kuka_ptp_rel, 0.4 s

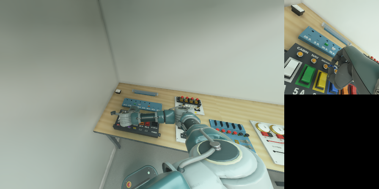R joints 38 33 -76 100 3 -96 108, 503 -128 64, 10 -8 -99, 74 -66 13, 0, tips 18 38 106, 19 53 108, 7 45 63, -10 42 56, -22 42 51. Torso joints 832. Base. Camera 125 -35 751, 60 -27 -75, -41 -91 0

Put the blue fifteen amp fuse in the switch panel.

PTP_REL {A1 -7.27, A2 4.89, A3 -4.00, A4 12.94, A5 -6.00, A6 -7.52, A7 6.50}
GRIP(0.4)
